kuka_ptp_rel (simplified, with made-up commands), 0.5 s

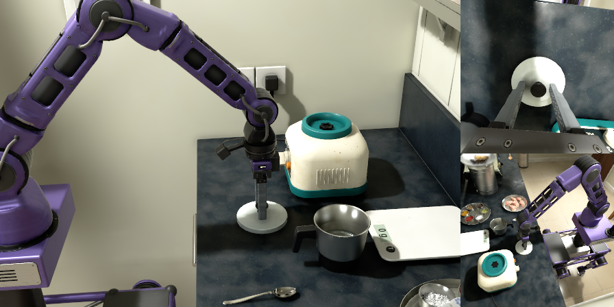R joints -10 36 -1 99 1 45 7, 528 77 34, 0 0 -100, -1 100 0, 47. Torso joints 88. Camera 435 -931 727, 3 88 -48, 100 -5 -4

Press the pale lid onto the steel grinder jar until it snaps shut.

PTP_REL {A1 0.14, A2 -0.35, A3 -0.01, A4 -0.54, A5 -0.01, A6 0.87, A7 -0.13}
GRIP(0.0)
